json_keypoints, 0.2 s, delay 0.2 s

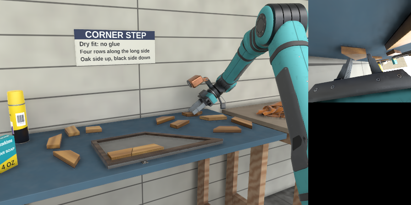R 885 85 26, -5 79 -62, -100 -7 0, 45. Camera -312 429 325, 97 -12 -20, -12 -99 -1
{"arm": {"points": [891.6, -9.3, 99.3, 917.5, 87.3, 25.5, 852.7, 82.9, 25.6]}}

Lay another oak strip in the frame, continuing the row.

{"arm": {"points": [891.1, -9.2, 106.5, 909.8, 86.8, 32.6, 860.1, 83.4, 32.4]}}
